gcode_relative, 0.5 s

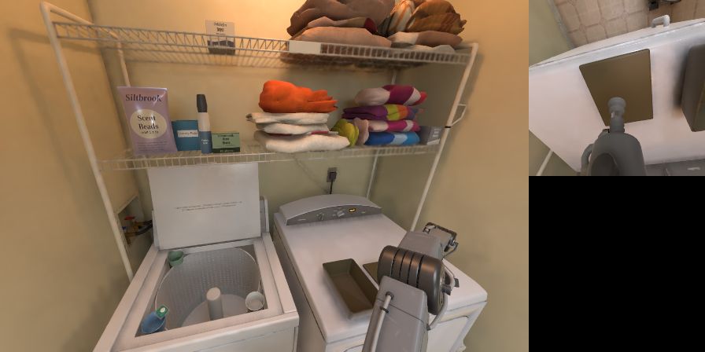R 392 -519 144, 5 0 -100, 0 100 0, 40. Base. Camera 31 133 730, 92 -19 -35, -20 -98 0

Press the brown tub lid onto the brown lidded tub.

G91 G1 X24.7 Y0.8 Z-17.8 A0.0 B0.0 C0.0 S0.0
